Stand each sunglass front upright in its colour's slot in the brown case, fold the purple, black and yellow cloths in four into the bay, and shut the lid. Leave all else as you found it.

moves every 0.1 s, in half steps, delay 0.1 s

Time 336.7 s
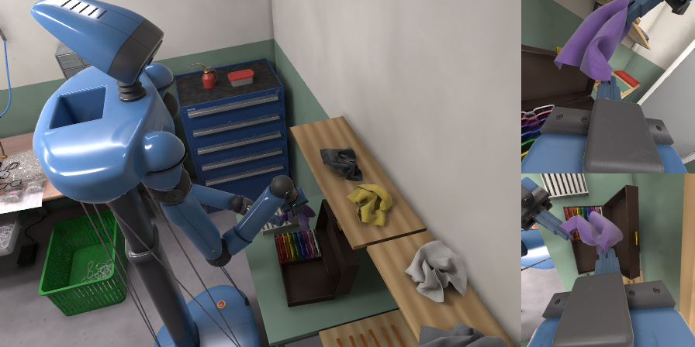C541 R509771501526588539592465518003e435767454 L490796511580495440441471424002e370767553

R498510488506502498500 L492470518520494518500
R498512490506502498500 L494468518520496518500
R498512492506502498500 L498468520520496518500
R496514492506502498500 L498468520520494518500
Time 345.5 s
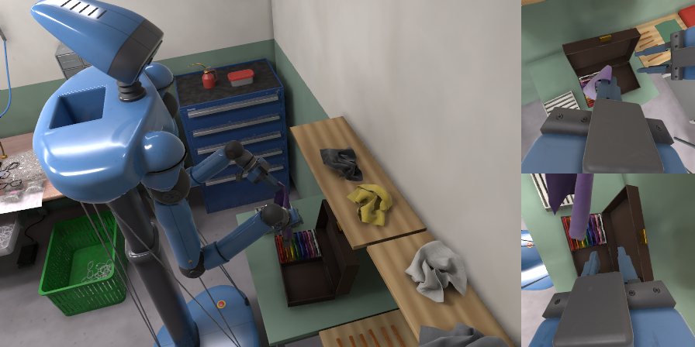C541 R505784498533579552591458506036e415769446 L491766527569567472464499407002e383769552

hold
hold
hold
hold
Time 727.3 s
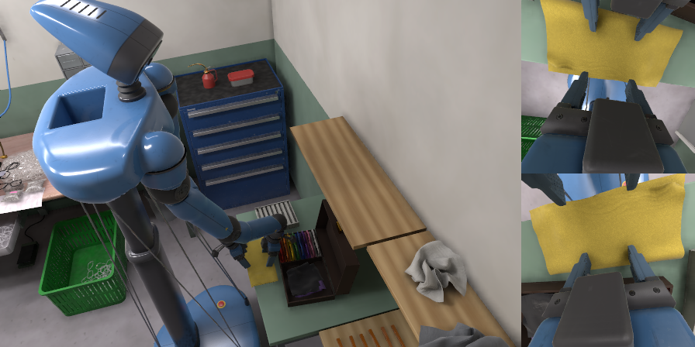C541 R471865518472596493477500597070e444761475 L447858512529595507523500403070e382768562

R510504502
hold
hold
hold
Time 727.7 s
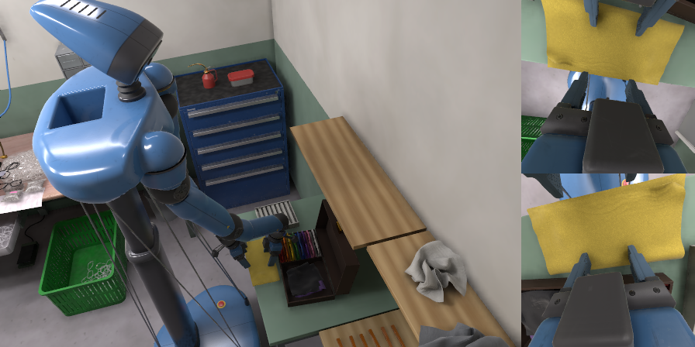C541 R472865518472596493477500597070e446760476 L447858512529595507523500403070e382768562

L508502500
L516502502
L520504504
L522508506
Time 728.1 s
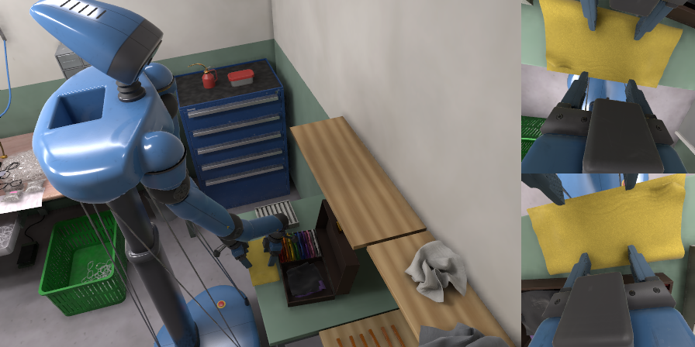C541 R472865518472596493477500597070e445760476 L450858513529595507523500403070e382768561

L522510506
L522512506
L518516504
L516518502
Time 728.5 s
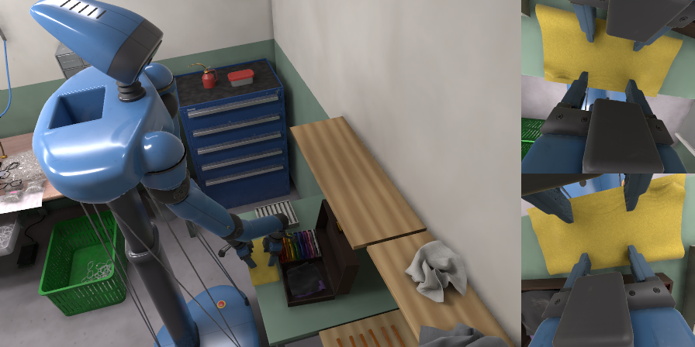C541 R472865518472596493477500597070e445760476 L454861514529595507523500403070e384769558

L510518502
L506516502
hold
hold
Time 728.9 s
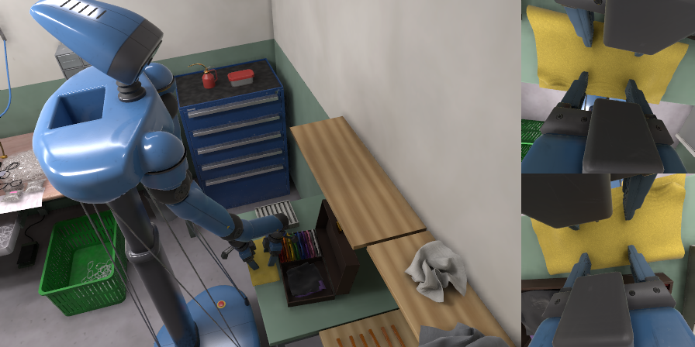C541 R472865518472596493477500597070e445760476 L456864514529595507523500403070e386769556

L500500500
hold
hold
hold
L502500500
hold
L502500500
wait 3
R500502498 L502504500
L502506500
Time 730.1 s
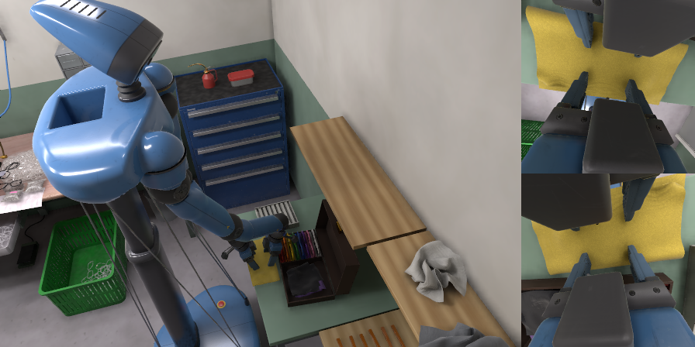C541 R472865518472596493477500597070e445760476 L456865514529595507523500403070e387769555

L500506500
L500508500
R498504500 L500510500
L500508500
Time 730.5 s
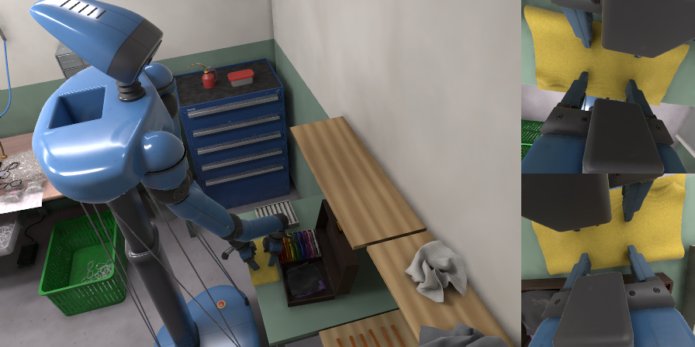C541 R472865518472596493477500597070e446760476 L457865514529595507523500403070e387769555

R500504498 L500506502
R500504498500500500493 L500506502500500502492
hold
hold
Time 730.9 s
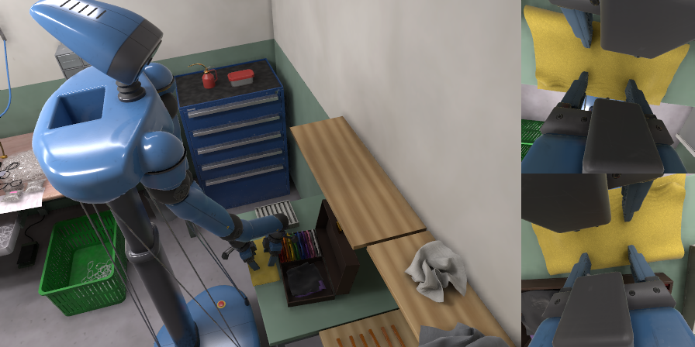C541 R472865518472596494477500597070e445760476 L457865514529596507523500403065e387769555

R500502498498500500504
hold
R498504498 L500508502
R498504498500500502494 L500508502500500500494
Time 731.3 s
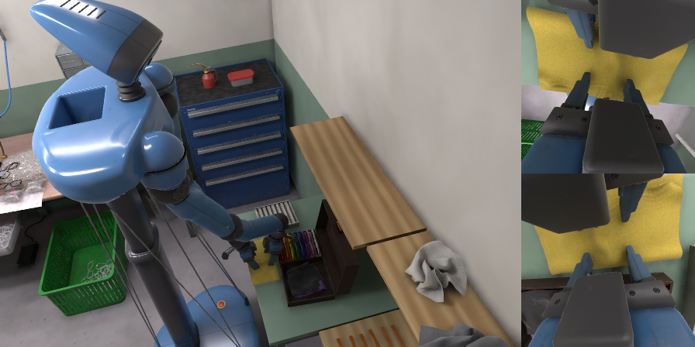C541 R472865518472596493477500597063e445760476 L457865514529596507523500403062e387769555

L498506502
R498504500500500500492
hold
R498504498
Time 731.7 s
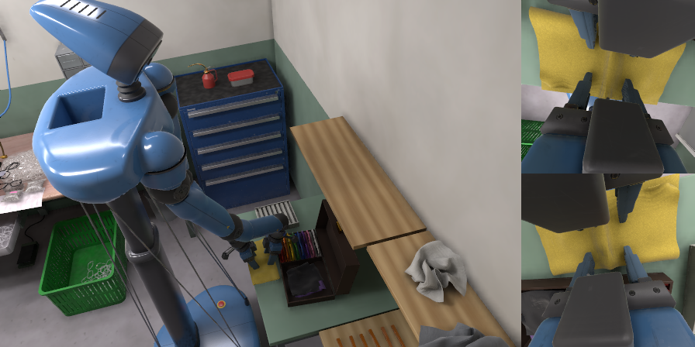C541 R472865518472596494477500597056e445760476 L457865514529596507523500403056e387769555

hold
R498504498498500500494 L498508502500500500493
hold
hold
L498506502
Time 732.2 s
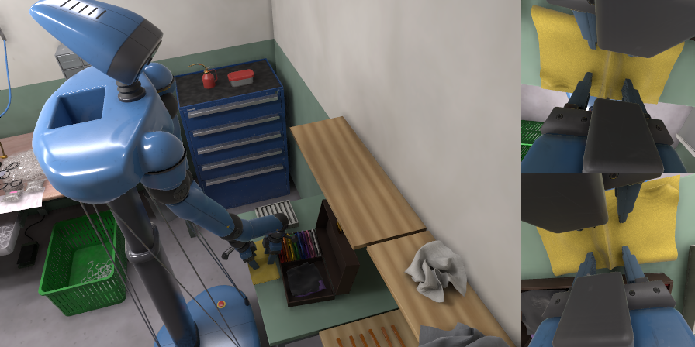C541 R472865518472596493477500597050e445760476 L457865514529595506522500403053e387769555

R500504498500500502494 L500506502500500502494
hold
R498504498
hold
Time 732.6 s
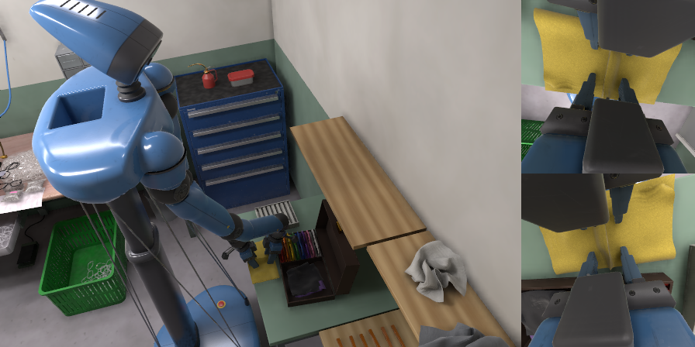C541 R472865518472596494477500597044e446760476 L457865514529596506522500403044e387769555

R498504498500500500493 L498506502500498500493
hold
L498508502500500500500
hold
R498504498498500500494 L498506502500500500493
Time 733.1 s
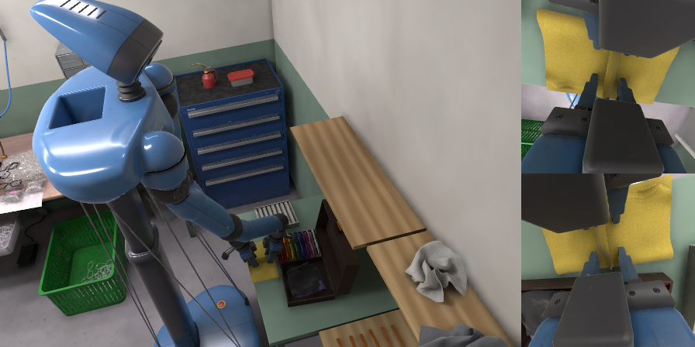C541 R472865518472596494477500597037e445760476 L457865514529596506523500403037e387769555

hold
hold
hold
R500504498500500500493 L500506502500500502494
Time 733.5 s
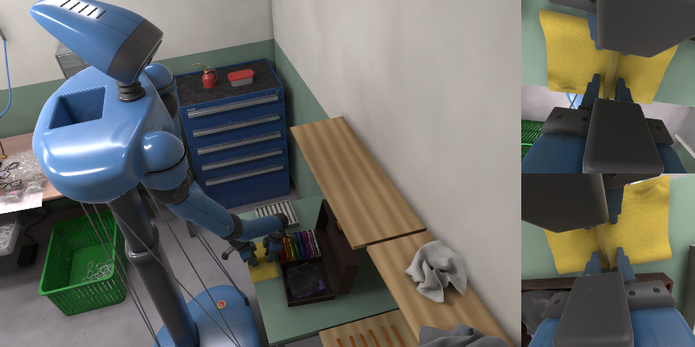C541 R472865518472596493477500597032e445760476 L457865514529595506523500403031e387769555

hold
hold
hold
R498504498500500502494 L500508502500500500493
hold
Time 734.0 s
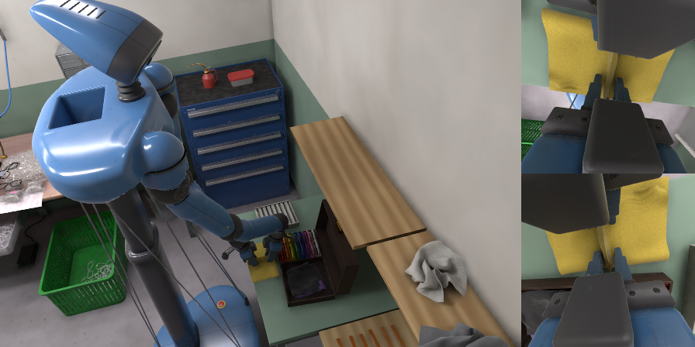C541 R472865518472596494477500597019e445760476 L457865514529596506523500403019e387769555

L498506504
hold
R498504498498500500493 L498506502500500500493
hold
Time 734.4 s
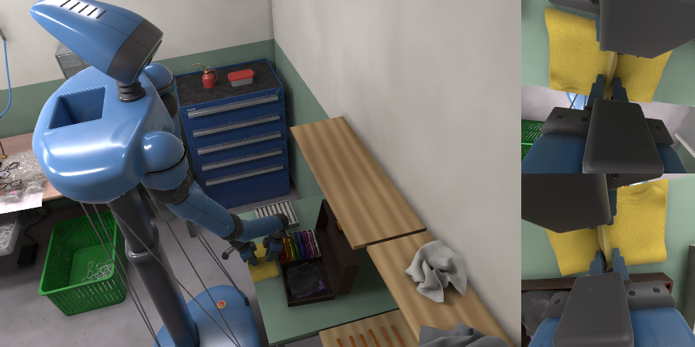C541 R472865518472596493477500597012e446760476 L457865514529596506523499403012e387769555

hold
hold
R500504498500500500496 L500506502500500500495
hold
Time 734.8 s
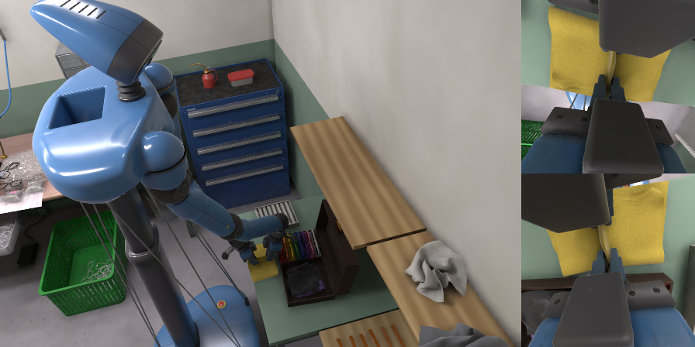C541 R472865518472596493477500597007e446760476 L457865514529595506523499403007e387769555

R498504498500500500495
hold
hold
L498506502
hold
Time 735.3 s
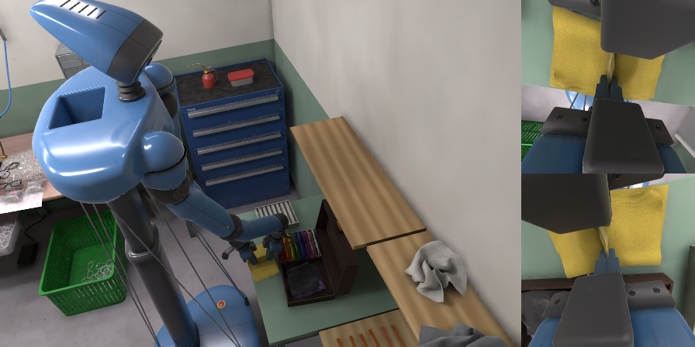C541 R472865518472596493477500597004e445760476 L457865514529595506523499403006e387769555

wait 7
R500502500
hold
R500504500
hold
hold
hold
hold
hold
hold
R500502498
hold
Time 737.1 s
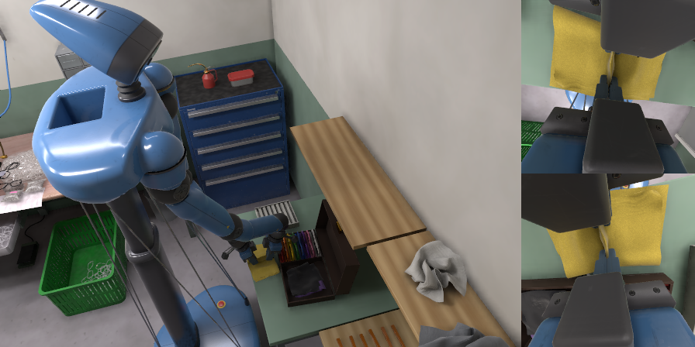C541 R472865518472596493477500597004e445760476 L457865514529595506523499403006e387769555

R500504500
hold
hold
hold
R500502500
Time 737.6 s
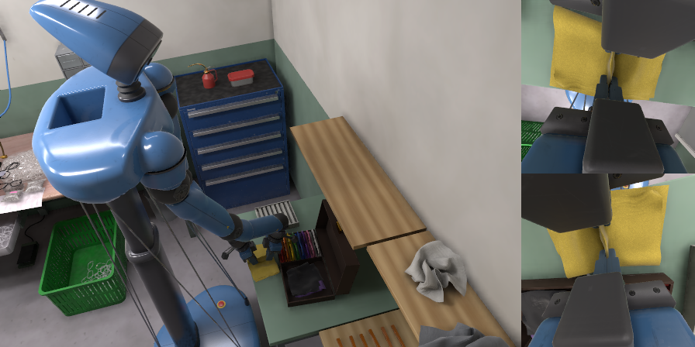C541 R472865518472596493477500597004e445760476 L457865514529595506523499403006e387769555

hold
hold
hold
R500504500
hold
hold
R500502500
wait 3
R500504500
hold
hold
R500502500
hold
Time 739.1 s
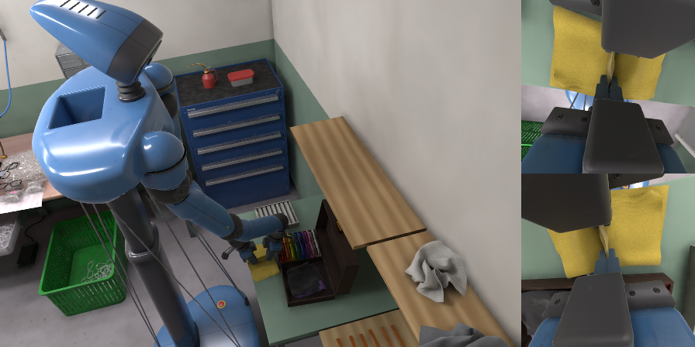C541 R472865518472596493477500597004e445760476 L457865514529595506523499403006e387769555

R500504500
hold
hold
R500502500
hold
hold
R500504500
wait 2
R500502500
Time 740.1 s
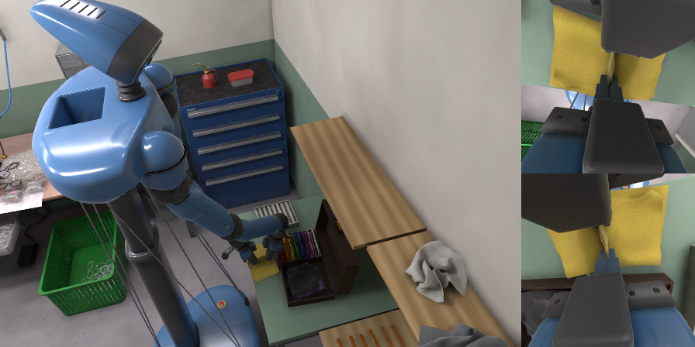C541 R472865518472596493477500597004e445760476 L457865514529595506523499403006e387769555

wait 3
R500498500 L498502502
R500494500 L498498502
R500492500 L500494500
R500490500 L500490500
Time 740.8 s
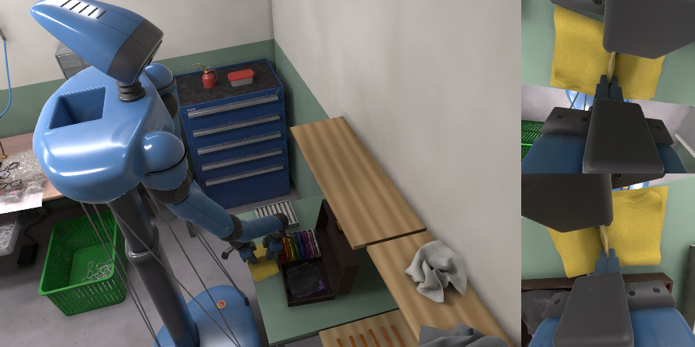C541 R472864518472596493477500597004e444761475 L457865514529595506523499403006e386769556

R500486500 L500484500
R500480500 L500478500
R498476500 L498478500
R498476500 L498478500
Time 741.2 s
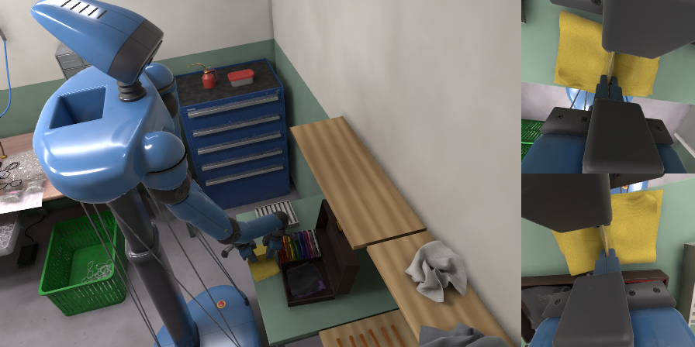C541 R472861518472596493477500597004e441762472 L457861514529596506523499403006e385769557

R500476500 L500476500
R500478498 L502476500
R500478500 L500478500
R498478500 L500480500
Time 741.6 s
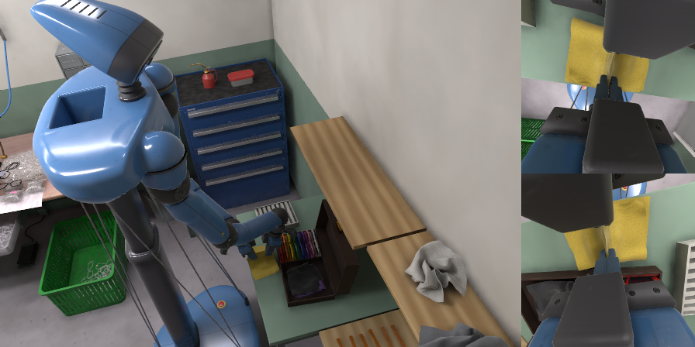C541 R472855518472596493477500597004e439764469 L457856514529596506523499403006e383769558

R498486500 L500486500
hold
hold
hold
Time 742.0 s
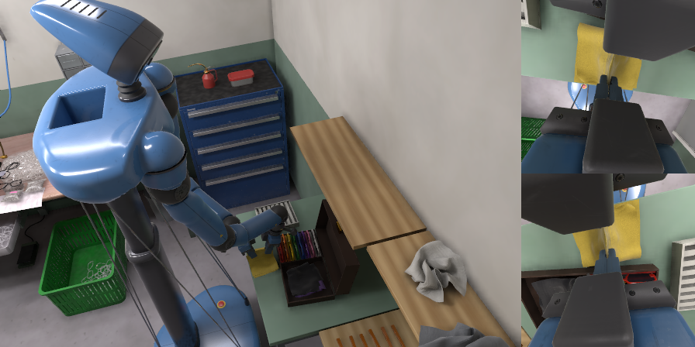C541 R472853518472596493477500597004e438764469 L457853514529596506523499403006e383768559

hold
hold
R502500500
hold
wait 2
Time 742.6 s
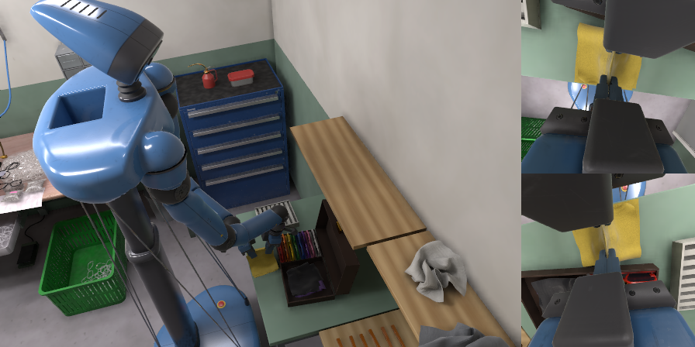C541 R472853518472596493477500597004e439764469 L457853514529596506523499403006e383768559

hold
hold
hold
hold
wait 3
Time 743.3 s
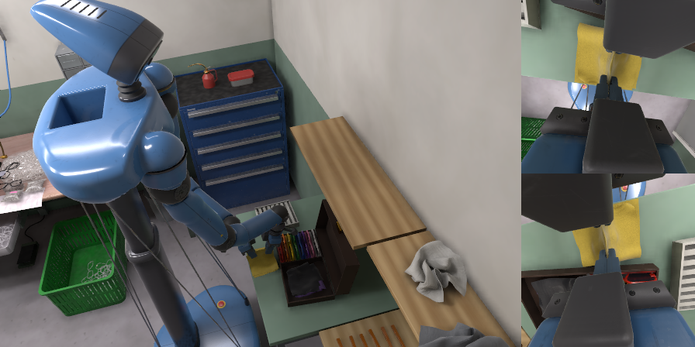C541 R472853518472596493477500597004e439764469 L457853514529596506523499403006e383768559

R500500500
hold
hold
hold
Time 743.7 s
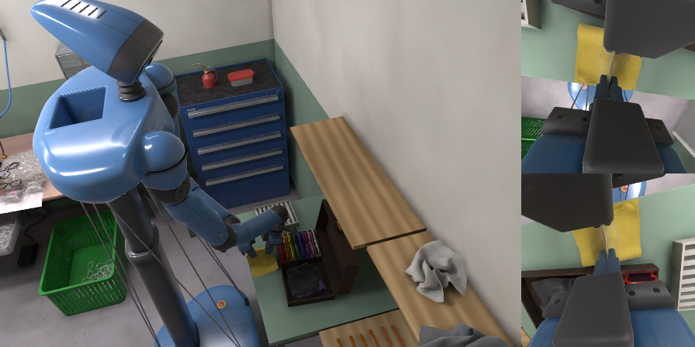C541 R472853518472596493477500597004e439764469 L457853514529596506523499403006e383768559

hold
hold
hold
hold
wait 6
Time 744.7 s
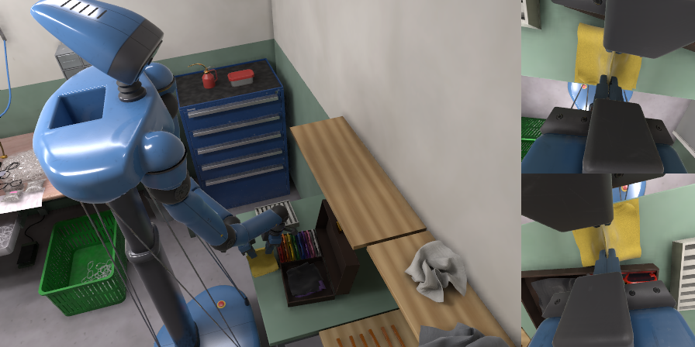C541 R472853518472596493477500597004e439764469 L457853514529596506523499403006e383768559

hold
hold
hold
hold
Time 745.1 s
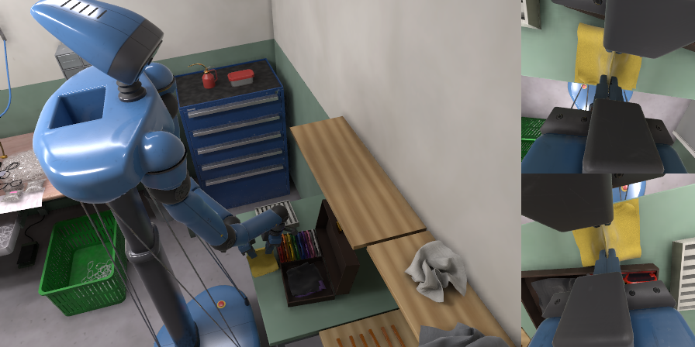C541 R472853518472596493477500597004e439764469 L457853514529596506523499403006e383768559

hold
hold
hold
hold
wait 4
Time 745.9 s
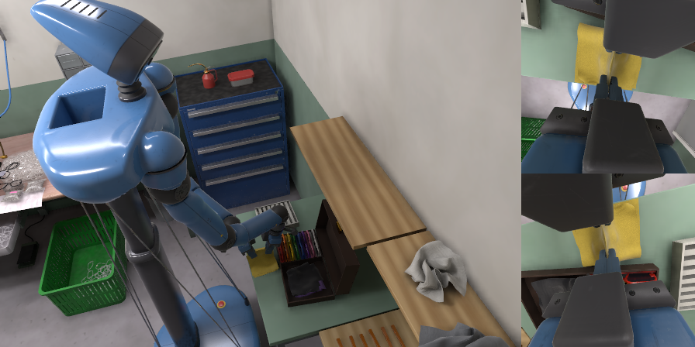C541 R472853518472596493477500597004e439764469 L457853514529596506523499403006e383768559

hold
hold
hold
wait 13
R500488500500502500500 L500488500500502500500
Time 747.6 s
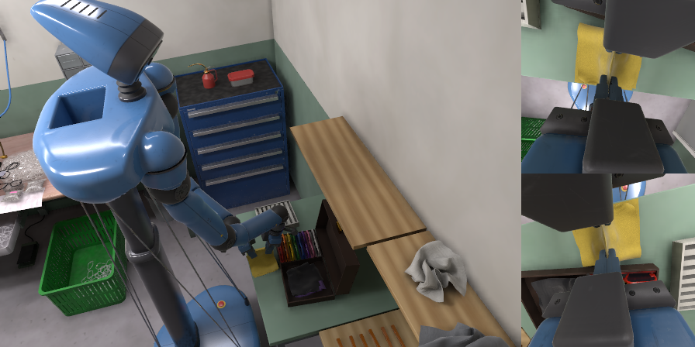C541 R472853518472596493477500597004e439764469 L457853514529596506523499403006e383768559

R500474498500504500500 L500474500500504500500
R500468496500506500500 L500468500502506500500
R500466494500508500500 L500466500502506500500
R502464494500510500500 L500466498500508500500
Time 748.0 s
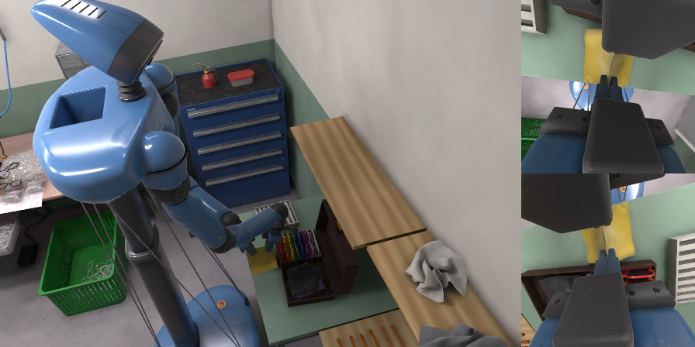C541 R472848517472596494481500598004e437765467 L457848514529595506519500402006e381768560

R502464492500510500500 L502466498500512500500
R502466488500512500500 L504466496500514500500
R504466486500516500500 L502466494500516500500
R504468484500518500500 L504468494500518500500
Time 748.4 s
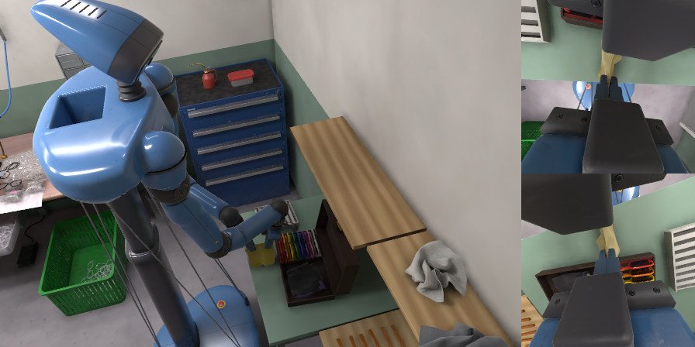C541 R473839515472596498492500600004e433767461 L457839513530595502508500400006e379768562

R506470482500520500500 L504470494500520500500
R506474478500524500500 L506474492500522498500
R506478478500524500500 L506478490500524498500
R506482476500526500500 L508480488500526498500
